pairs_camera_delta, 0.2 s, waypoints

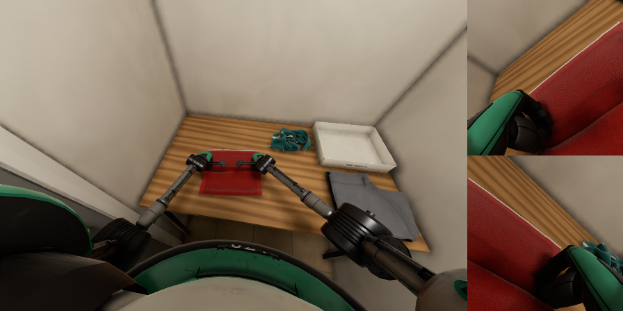R 113 64 824, 0 59 81, 4 -81 58, 0, tips 17 41 123, 22 56 126, 4 55 125, -13 50 122, -28 52 109. L -127 59 829, 0 58 82, -3 82 -58, 0, tips 13 -43 122, 21 -56 125, 4 -55 125, -13 -50 121, -28 -52 109. Base. Head 9 52. Camera 709, 0 -61 -79

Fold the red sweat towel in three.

R: position x=-4 y=-1 z=+1 rotation rx=+0.0 ry=-0.5 rz=+0.0 thumb thumb_x=+4 thumb_y=+35 thumb_z=-20 index index_x=-3 index_y=-22 index_z=-10 middle middle_x=+1 middle_y=-12 middle_z=-5 ring ring_x=+0 ring_y=+0 ring_z=+0 little little_x=+0 little_y=-1 little_z=+0 | L: position x=-3 y=+4 z=+4 rotation rx=-0.3 ry=-0.3 rz=+0.1 thumb thumb_x=+7 thumb_y=-34 thumb_z=-20 index index_x=-2 index_y=+23 index_z=-11 middle middle_x=+1 middle_y=+11 middle_z=-5 ring ring_x=+0 ring_y=+0 ring_z=+0 little little_x=+0 little_y=+0 little_z=+0 | base forward=+0 left=+0 turn_left=+0.0 | head pan=+0.0 tilt=-0.1
